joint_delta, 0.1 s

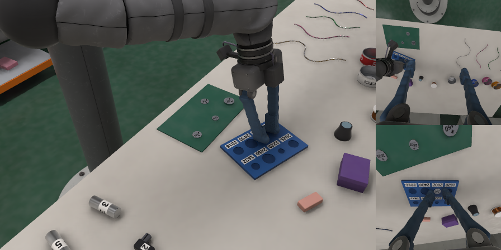R joints 76 8 -94 73 -144 90 -133, 619 26 23, 27 -1 -96, 6 100 0, 21. L joints 93 47 -81 103 139 -126 101, 516 229 253, 0 0 -100, 0 100 0, 124. Camera 843 -460 521, -49 54 -68, 76 65 -3

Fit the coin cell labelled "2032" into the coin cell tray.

R516505502516507515499510
